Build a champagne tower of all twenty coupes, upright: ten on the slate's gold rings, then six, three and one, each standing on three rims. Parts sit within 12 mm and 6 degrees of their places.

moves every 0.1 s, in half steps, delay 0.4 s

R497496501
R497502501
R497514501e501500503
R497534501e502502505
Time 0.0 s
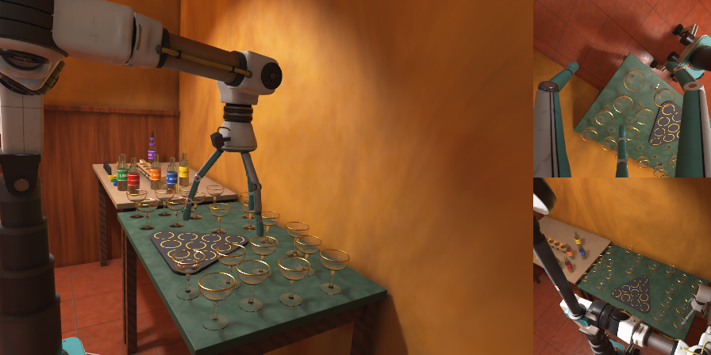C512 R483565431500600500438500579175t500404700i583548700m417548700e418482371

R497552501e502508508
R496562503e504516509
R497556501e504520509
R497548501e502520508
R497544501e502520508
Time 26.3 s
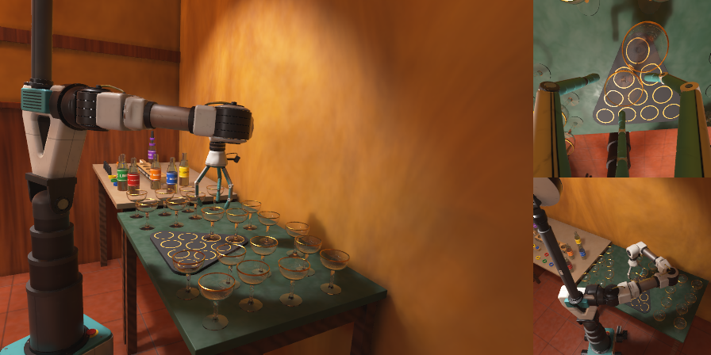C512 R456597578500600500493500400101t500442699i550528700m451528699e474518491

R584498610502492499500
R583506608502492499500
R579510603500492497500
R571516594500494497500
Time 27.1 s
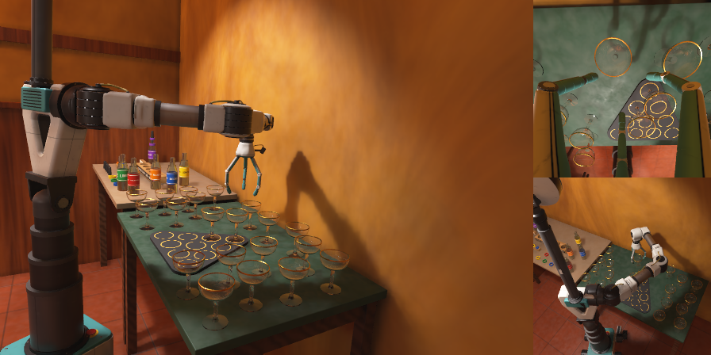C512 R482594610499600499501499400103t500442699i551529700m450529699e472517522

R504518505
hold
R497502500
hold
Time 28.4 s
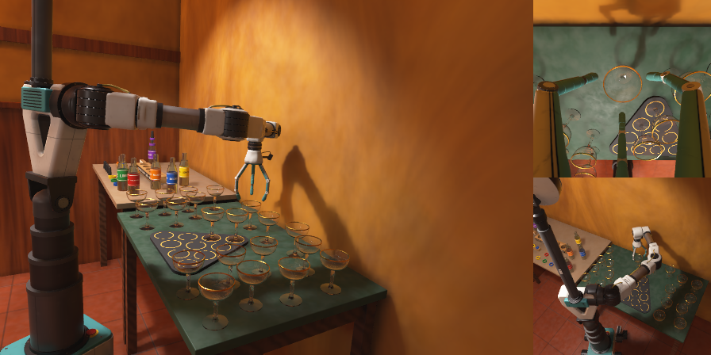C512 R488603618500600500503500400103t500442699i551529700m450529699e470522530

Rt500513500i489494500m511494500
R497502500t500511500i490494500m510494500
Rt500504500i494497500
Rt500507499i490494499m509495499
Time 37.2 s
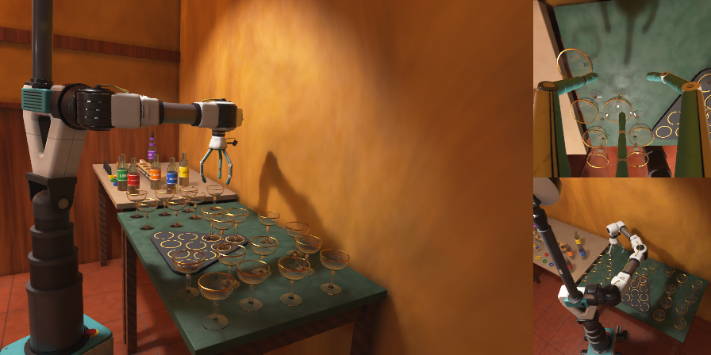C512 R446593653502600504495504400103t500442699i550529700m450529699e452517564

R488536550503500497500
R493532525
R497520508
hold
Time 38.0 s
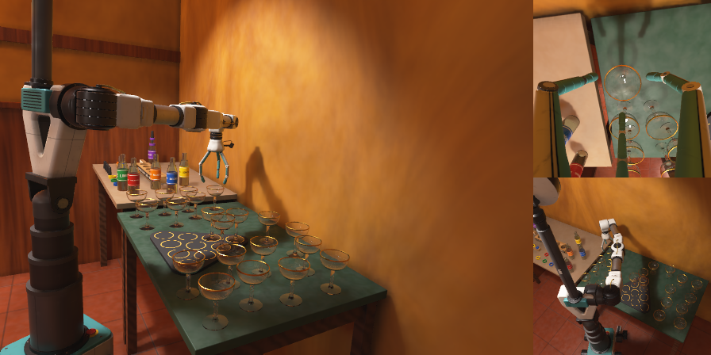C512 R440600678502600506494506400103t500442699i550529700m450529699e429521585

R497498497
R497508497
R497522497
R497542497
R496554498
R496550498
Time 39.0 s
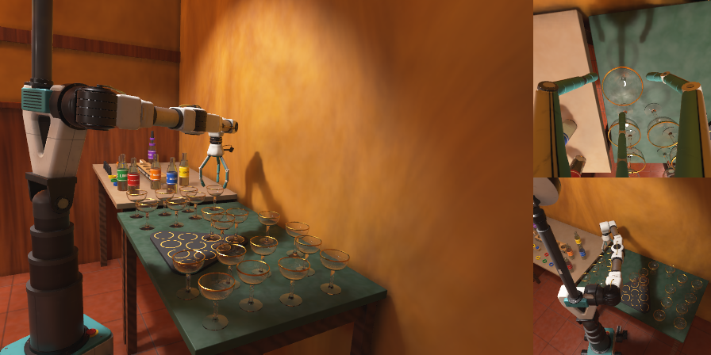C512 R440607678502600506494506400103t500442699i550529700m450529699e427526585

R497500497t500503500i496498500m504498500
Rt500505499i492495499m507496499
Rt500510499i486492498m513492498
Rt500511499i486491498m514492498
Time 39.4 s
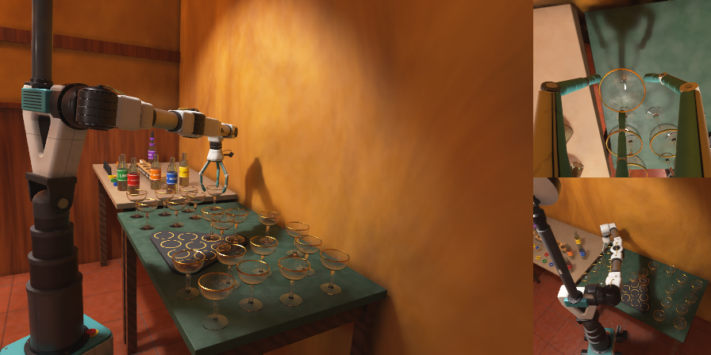C512 R441611678502600506494506400084t500452699i543525700m458524699e427527585

Rt500511499
hold
hold
R497484497
R496468495
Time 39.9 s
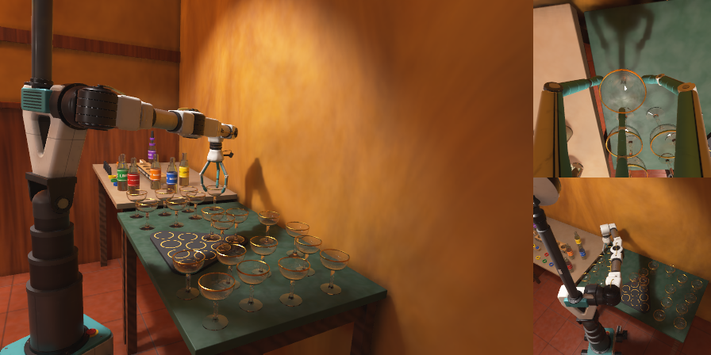C512 R441612678502600506494506400080t500454699i541524699m460523699e426527585

R497438487
R495412476
R494386463
R492376451
R491380444
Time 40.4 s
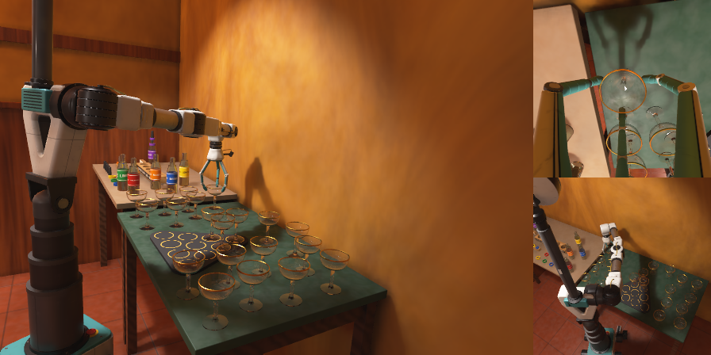C512 R440608678502600506494506400080t500454699i541524699m460523699e428525585

R490394440
R491410431
R489424420
R487440405
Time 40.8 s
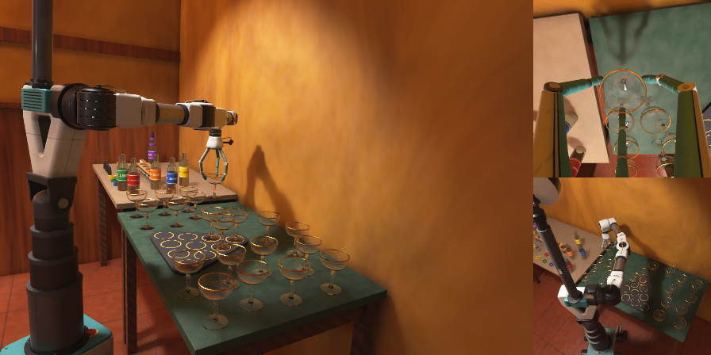C512 R440591672503600507494507400080t500454699i541524699m460523699e440516577

R487454390
R486468380
R485482370e567488400
R483494361
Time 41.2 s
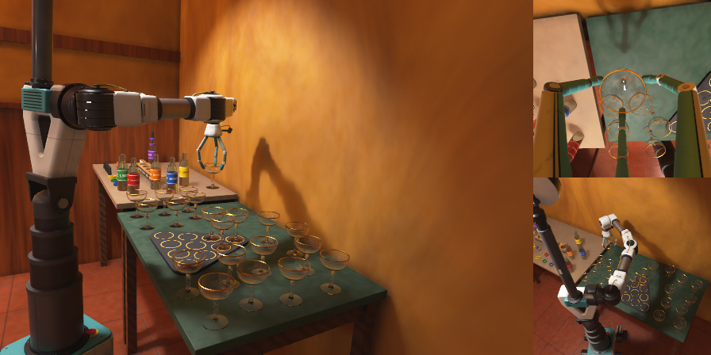C512 R439578660503600507494507400080t500454699i541524699m461523699e450509566

R482504354
R481510350
R480514348
R480516348
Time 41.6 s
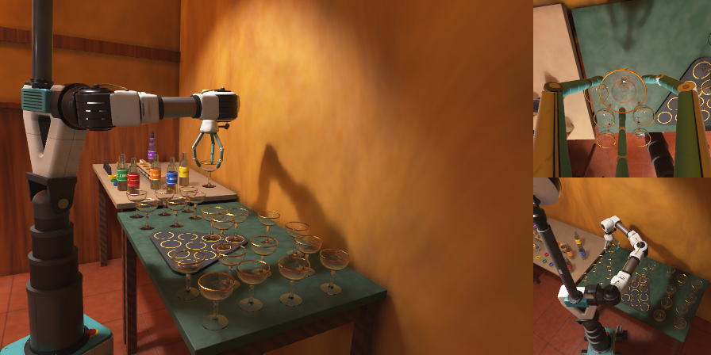C512 R437575641503600507494507400080t500454699i541524699m461523699e461507550

R480520348
R481524350
R484530353e520514374
R483538361
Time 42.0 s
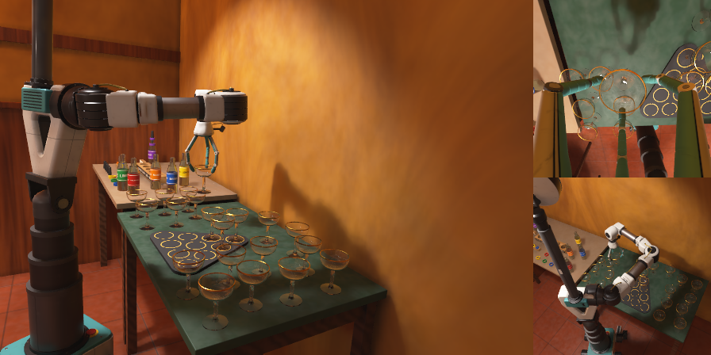C512 R434577617502600507493508400080t500454699i541524699m461523699e470508531

R484546371499500498500
R484562387
R486574401
R489582423
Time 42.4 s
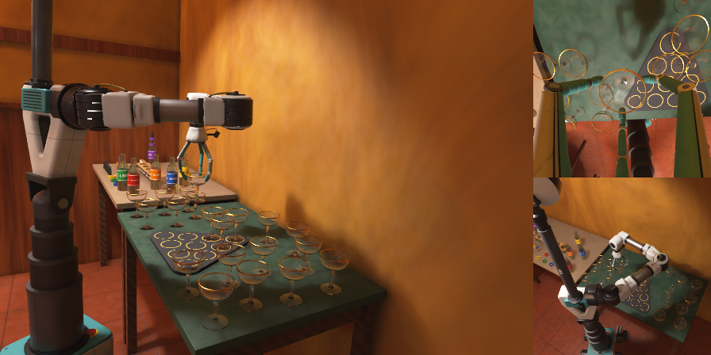C512 R432582593502600507494507400080t500454699i541524699m461523699e474511511

R491580447
R492566470
R495548485
R496526495
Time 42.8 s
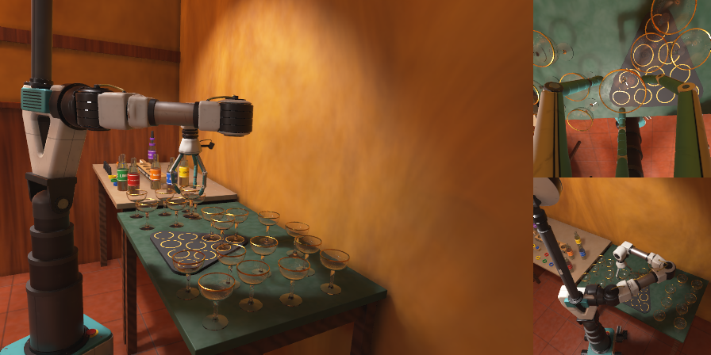C512 R430593577503600507493507400080t500454699i541524699m461523699e474515496

Rm512491498
hold
hold
hold
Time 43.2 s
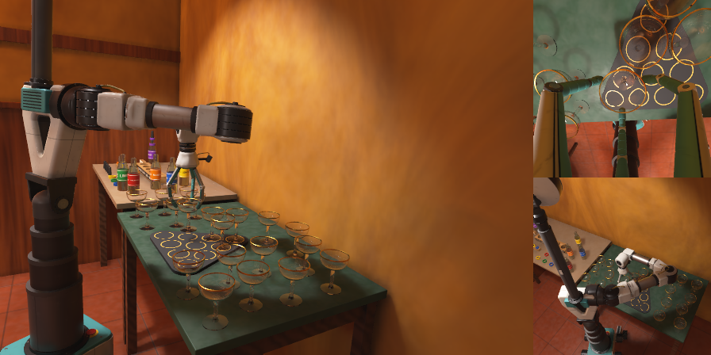C512 R430603573503600507494507400080t500454699i541524699m461523699e474519494

R497506500
R496516501
R496524501
R497524503
R496520501
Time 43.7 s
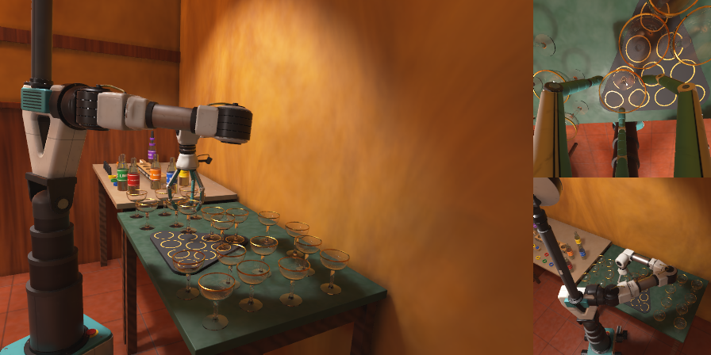C512 R430603573503600507494507400080t500454699i541524699m460523699e474519494

R496516501e500500497
hold
hold
R499500498
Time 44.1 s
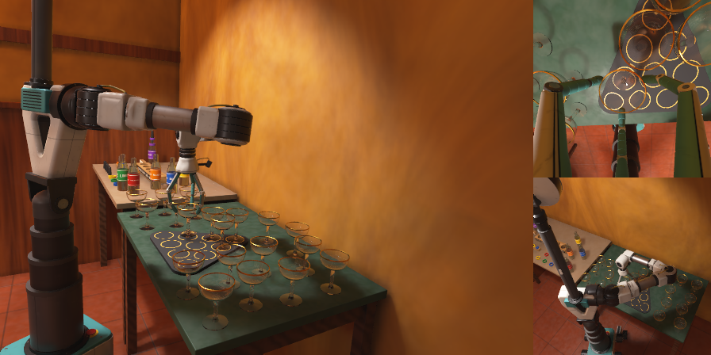C512 R430607573503600507494507400080t500454699i541524699m460523699e474520495

hold
hold
Rm513493499
Rt500508499i490493499m510495499
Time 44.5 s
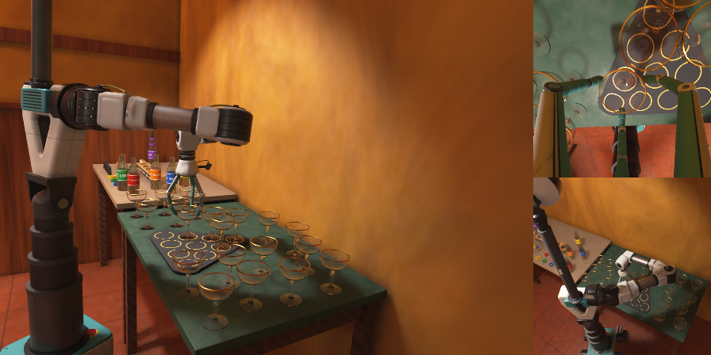C512 R430609574503600507494507400080t500454699i541524699m460522699e474520495

Rt500503500i497498500m503498500
R497496500t500499500i500501500m499500500
Rt500499500i501501500m498500500
Rt500498500i501501500m498501500
R497494500t500498500i502501500m498501500
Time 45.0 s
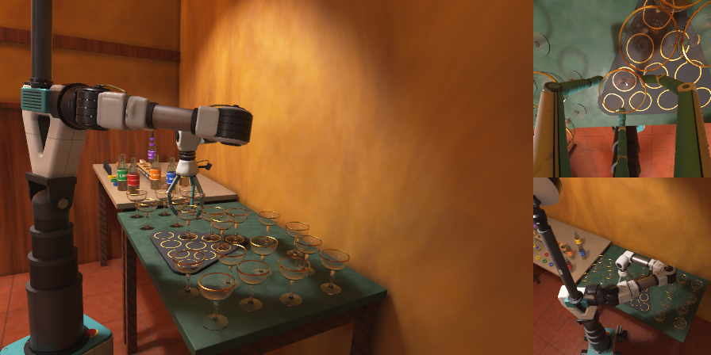C512 R430609573503600507494507400081t500453699i542524699m461523699e474520495

R497492500t500495500i504502500m496502500
R497484500i503502500m496502500
R497474500i501501500m497502500
R495454507
R492438518t500498500i502501500m497502500
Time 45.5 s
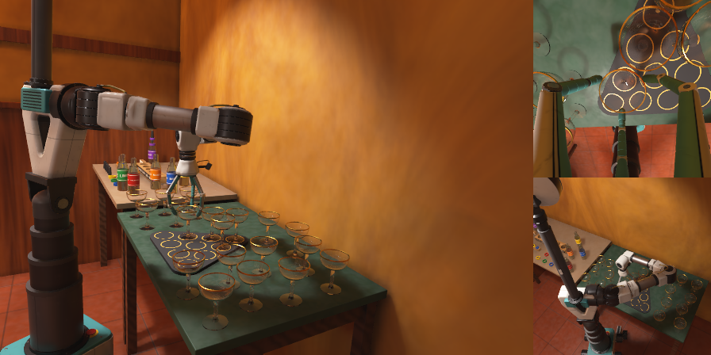C512 R430609574503600507494507400086t500451699i544525699m458524699e474520495

R487432546t500495500i505502500m495503500
R481436572498498501500
R476448600498492501500
R472462620498484501500i501501500e493484623
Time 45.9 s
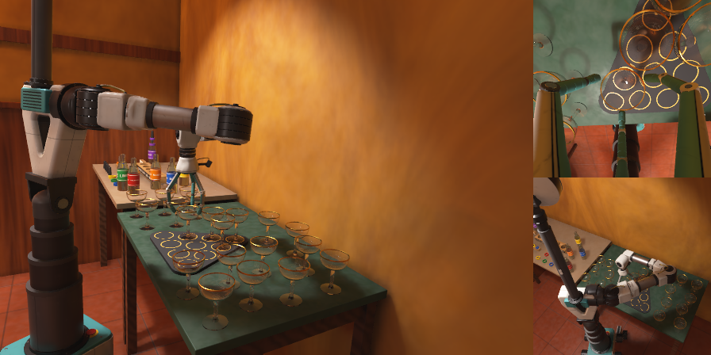C512 R430604574503600507494507400093t500447699i546527699m454526699e474518495

R468474631497478500500
R467484639497474500500
R466492641497472500500
R466496641498472501500
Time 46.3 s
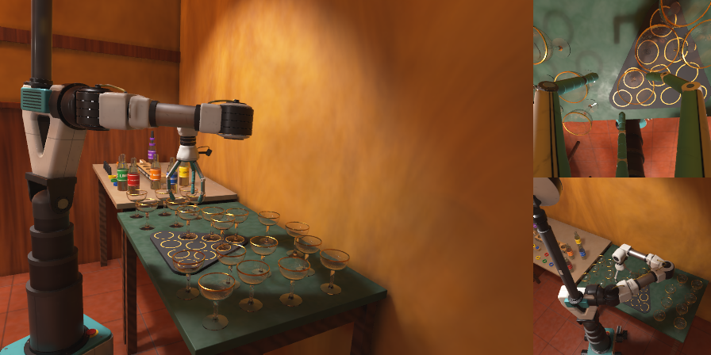C512 R427595585502600506496506400103t500442699i550529699m450529699e474516510

R466498638498472501500
R466500638498472501500
R467502639497470500500
R466502641499470498500
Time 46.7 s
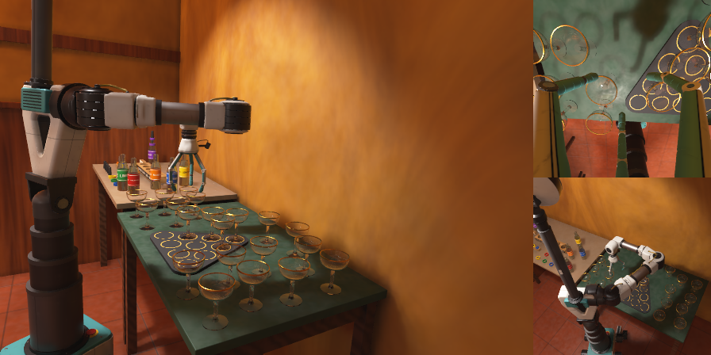C512 R423593607501600504510504401103t500442699i550529700m450529699e469515533

R466504641499470498500
R466504638499472498500
R470508627500476500500
R472512611500480500500
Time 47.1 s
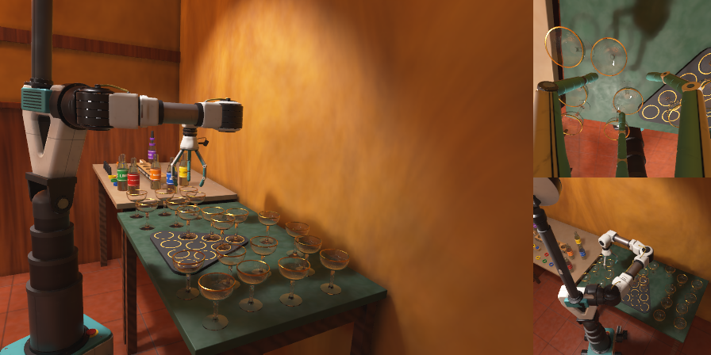C512 R418593629500600502525502403103t500442699i550529700m450529699e460516554

R477522589
R482532568502492499500
R489536542
R494530521
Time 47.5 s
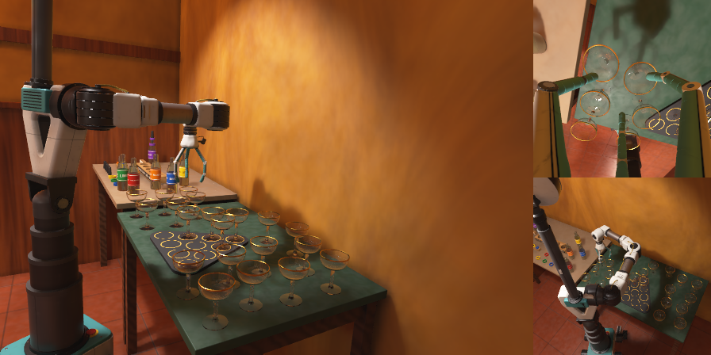C512 R413594651500600500539500408103t500442699i550529700m450529699e446517571

R498518507
R497508500
hold
hold
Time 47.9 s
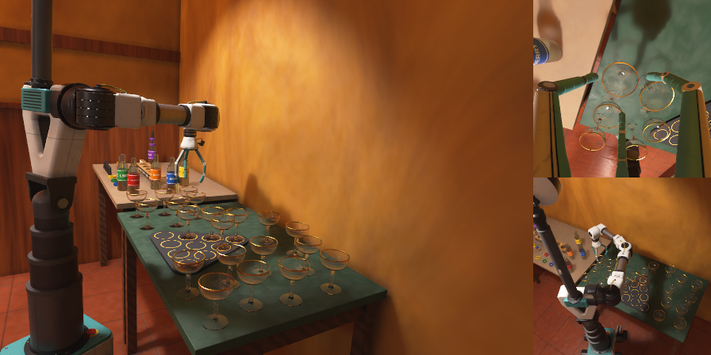C512 R411599662500600499544499410103t500442699i550529700m450529699e439520577

hold
R497510500
R497522500
R496540498
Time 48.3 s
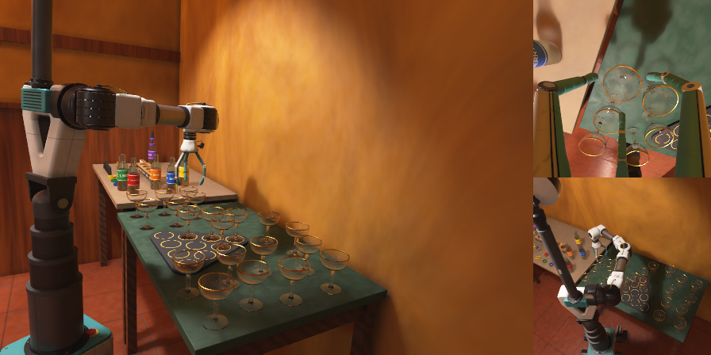C512 R411601662500600500544500410103t500442699i550529700m450529699e439521577

R496548498
R497544497
R499532498t500504500i498499500m503498500
R497520500t500509500i493496500m508496500
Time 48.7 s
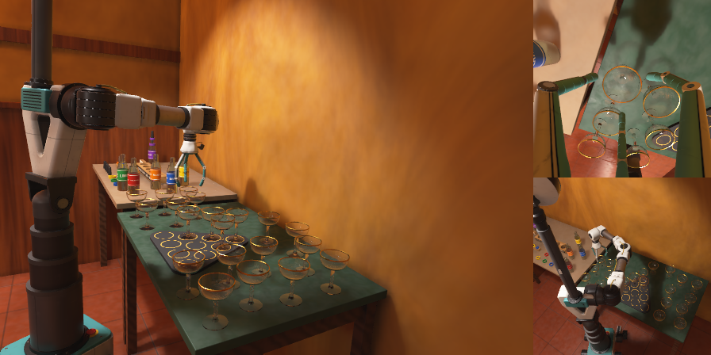C512 R411604662500600500544500410103t500442699i550529700m450529699e438523578

Rt500513500i490494500m511494500
Rt500506500i490494500m510495500
R499500498t500505500i496498500m504497500
Rt500503500i497498500m502499500
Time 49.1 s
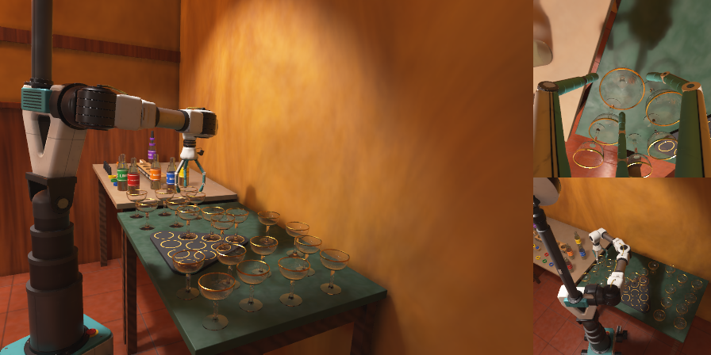C512 R411611662500600500544500410096t500446699i548528700m453527699e438526578

Rt500508499i491495499m508495499
Rt500513499i485491498m515492498
Rt500514499i483490498m517491498
R497496500m516491498
R497486500t500512499
R497470500i483489498m515490498
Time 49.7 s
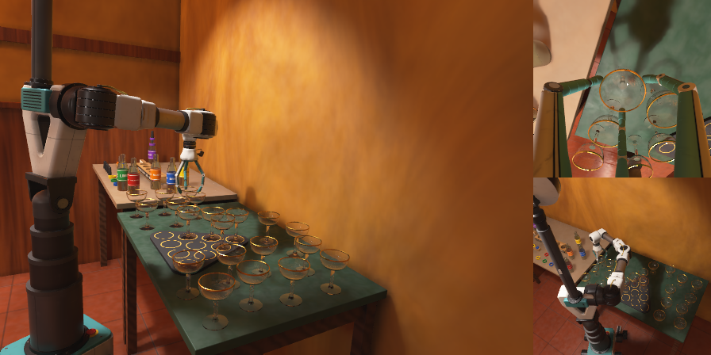C512 R411611662500600500544500410081t500454699i542524699m460523699e438526578

R496438498
R497408497
R497384500
R499376498500502500500
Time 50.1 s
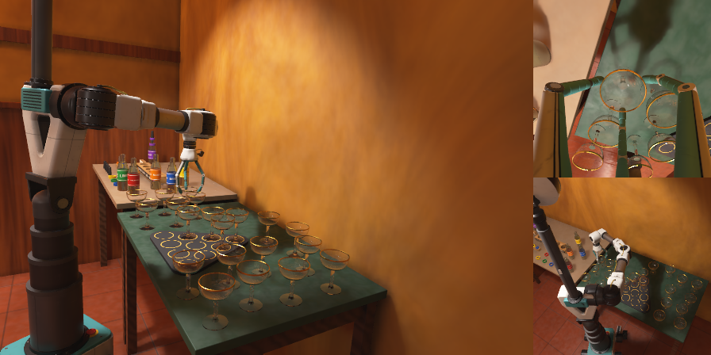C512 R411611662500600500544500410080t500455699i541524700m461523699e438526578

R498382494500504500500
R501394486500506500500
R505406469500506500500
R512416450499508498500e535452464
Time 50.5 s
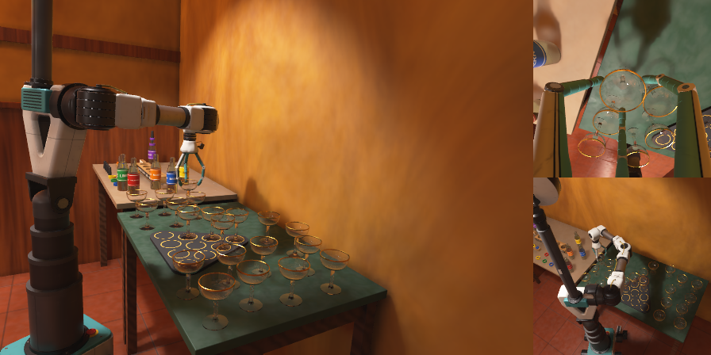C512 R411597662500600500544500410080t500455699i541524700m460523699e439518577

R519428428499510498500
R525438407499510498500
R529452387498512501500
R533462373498512501500
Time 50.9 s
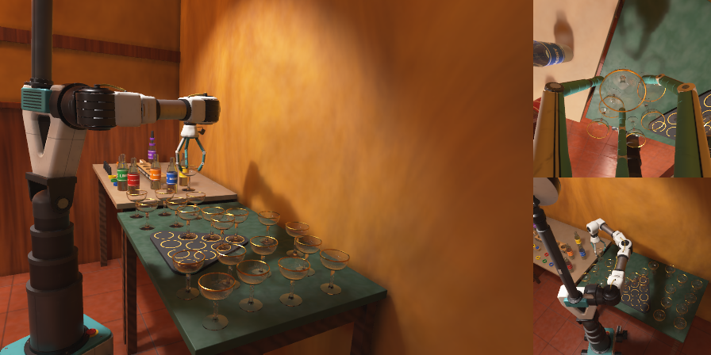C512 R411581660500600501541501409080t500455699i541524700m460523699e443510574

R537474362498514501500
R537482357497514500500
R537486354497514500500
R539488352497514500500
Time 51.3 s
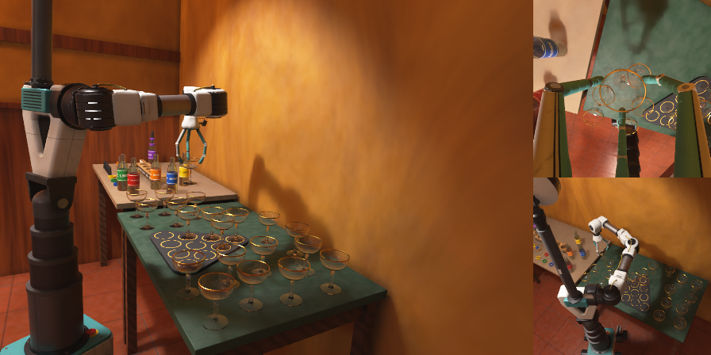C512 R416572645500600501535501407080t500455699i541524700m460523699e454505561

R539488352498514501500
R539488352498514501500
R539488352497514500500
R537490354499514498500e531506349
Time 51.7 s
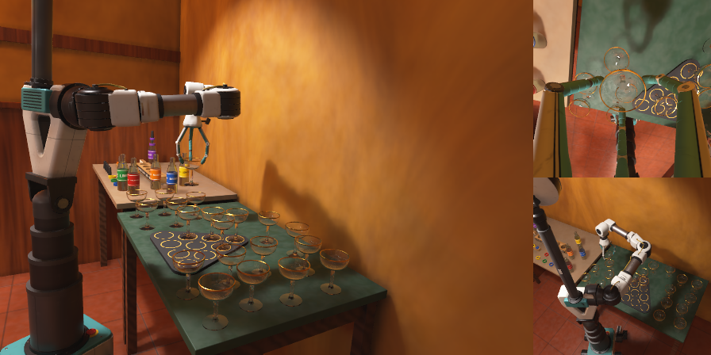C512 R422569623500600501528500404080t500455699i541524700m460523699e465505542

R536490352499514498500e521506344
R536490352497514500500e511510342
R537494357497514500500e501516343
R535500364497514500500e493520342
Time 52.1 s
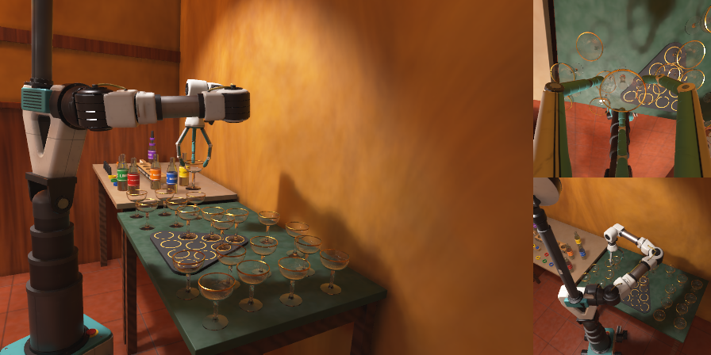C512 R429568599500600501521501402080t500455699i541524700m460523699e472506519

R533512376498512501500i485489498m516491498e484520350
R526522390498510501500e476522362
R522534409498510501500e473526380
R517546427499508498500
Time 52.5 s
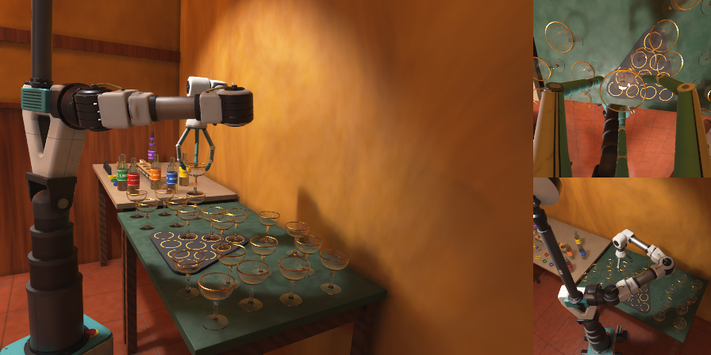C512 R435567576500600501513501401079t500455699i541524700m460523699e473508494

R511562448499508498500
R505578466499508498500t500512498i483490497
R503598482
R499614490499506498500
